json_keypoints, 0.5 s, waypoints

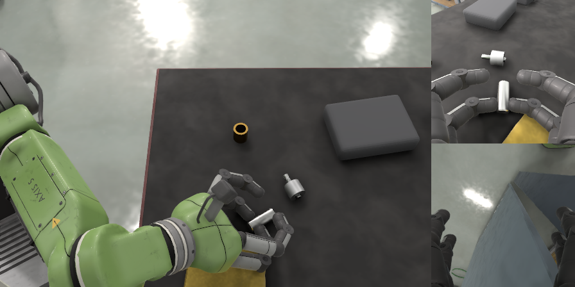R 499 -629 162, 0 0 -100, 0 100 0, 126, tips 18 -74 147, 18 74 147, -18 74 147, -18 -74 147. L 688 476 21, -3 86 -50, 100 4 0, 29, tips 18 22 131, 18 -23 131, -18 -13 128, -18 14 128. Camera 884 293 590, -48 27 -84, 52 86 -2
{"right": {"points": [499.5, -629.3, 282.0, 499.3, -702.0, 161.9, 499.3, -555.9, 162.2], "thumb": [18.4, -73.8, 146.7], "index": [18.4, 73.6, 146.7], "middle": [-18.4, 73.6, 146.7], "ring": [-18.4, -73.6, 146.7]}, "left": {"points": [692.1, 372.2, 81.3, 712.8, 476.8, 21.0, 664.0, 475.1, 21.0], "thumb": [18.4, 22.2, 130.6], "index": [18.4, -22.6, 130.6], "middle": [-18.4, -13.1, 127.6], "ring": [-18.4, 14.0, 127.9]}}

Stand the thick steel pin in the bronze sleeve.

{"right": {"points": [499.5, -629.1, 281.9, 499.4, -702.0, 161.9, 499.4, -555.9, 162.0]}, "left": {"points": [683.9, 376.7, 104.2, 706.0, 480.1, 42.3, 656.5, 478.4, 41.5], "thumb": [18.4, 22.3, 130.6], "index": [18.4, -22.7, 130.6], "middle": [-18.4, -4.0, 122.1], "ring": [-18.4, 4.3, 121.9]}}
